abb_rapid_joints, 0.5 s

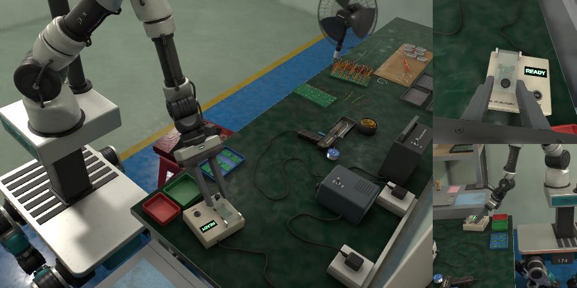R joints -47 37 -12 129 -117 27 -15, 491 179 67, 64 -14 -76, -21 -98 0, 40. Torso joints 154. Camera 880 -330 842, -46 58 -67, 75 66 6
MoveAbsJ [-47.2,37.2,-12.0,128.7,-116.9,26.7,-14.7], vmax, fine, tool0;
g_MoveTo 40.0;
Set_torso [153.7];

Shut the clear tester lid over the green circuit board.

MoveAbsJ [-46.5,38.5,-11.1,128.5,-118.3,27.6,-12.9], vmax, fine, tool0;
g_MoveTo 38.7;
